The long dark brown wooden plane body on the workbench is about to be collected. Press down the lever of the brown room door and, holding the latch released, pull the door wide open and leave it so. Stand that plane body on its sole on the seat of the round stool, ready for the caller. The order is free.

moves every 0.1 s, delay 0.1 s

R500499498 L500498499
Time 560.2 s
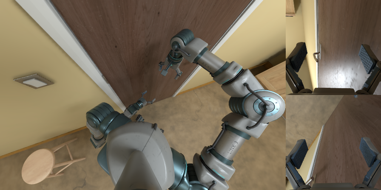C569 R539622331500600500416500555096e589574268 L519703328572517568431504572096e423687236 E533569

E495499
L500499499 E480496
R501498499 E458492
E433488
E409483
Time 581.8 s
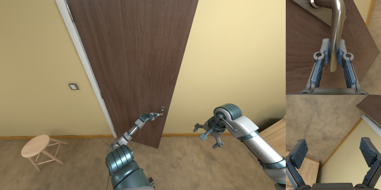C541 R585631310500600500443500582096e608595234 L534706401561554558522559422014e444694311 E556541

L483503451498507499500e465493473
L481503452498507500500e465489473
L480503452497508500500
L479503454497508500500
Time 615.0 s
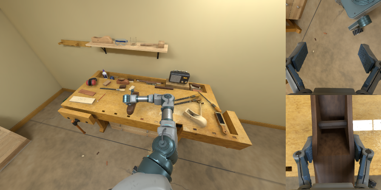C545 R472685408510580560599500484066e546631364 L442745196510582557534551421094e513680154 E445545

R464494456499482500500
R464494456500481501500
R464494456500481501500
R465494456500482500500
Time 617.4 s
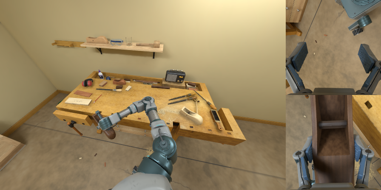C545 R421680346457580542571500571066e513638364 L444745197510582557534551421094e515680155 E445545

B480498453
B477498445
B474498438
B472498433
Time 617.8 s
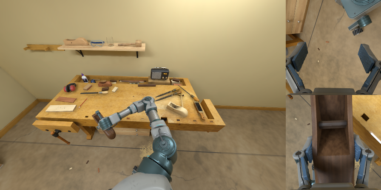C545 R420680346457580542571501571066e508638365 L443745196510582557534551421094e515680155 E445545

B470497428
B468497424
B467498421
B466498419
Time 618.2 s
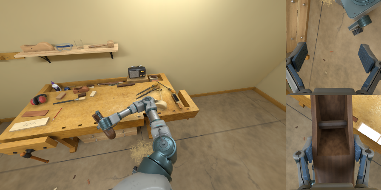C545 R420680346457580542571501571066e506638365 L443745196510582557534551421094e515680155 E445545

B466497419
B467497420
B468498422
B468498424
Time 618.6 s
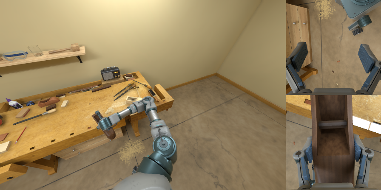C545 R420680346457580542570501571066e505638365 L443745196510582557534551421094e514680155 E445545

B470498428
B472498433
B474498438
B477498445
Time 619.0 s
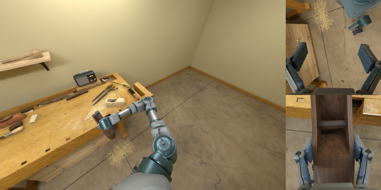C545 R419680346457580542570501571066e506638365 L442745196510582557534551421094e514680155 E445545

B481498452
B484498460
B487498469
B490499478
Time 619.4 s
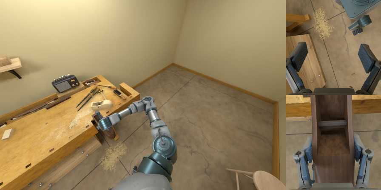C545 R420680346457580542570501571066e511638364 L443745196510582557534551421094e514680154 E445545

B495499487
B498499494
B501498496
B502495492
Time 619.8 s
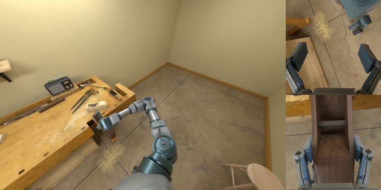C545 R420680347457580542571501571066e511638364 L443745197510582557534551421094e514680155 E445545

B502491486
B502488480
B503484474
B504481468
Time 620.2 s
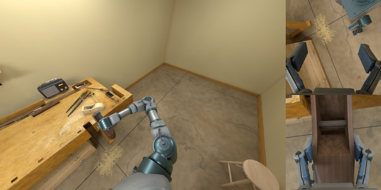C545 R420680347457580542571500571066e513638366 L444745198510581557534551421094e515680157 E445545

B504478463
B504475458
B505472453
B506470448
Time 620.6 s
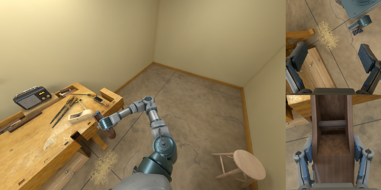C545 R421680347457580542571500571066e513638365 L444745197510582557534551421094e515680156 E445545

B506468443
B506465440
B506462436
B506460432
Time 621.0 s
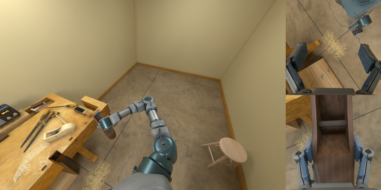C545 R421680347457580542571500571066e509638364 L444745197510582557534551421094e517680154 E445545

B507458428
B507456426
B507454423
B507453421
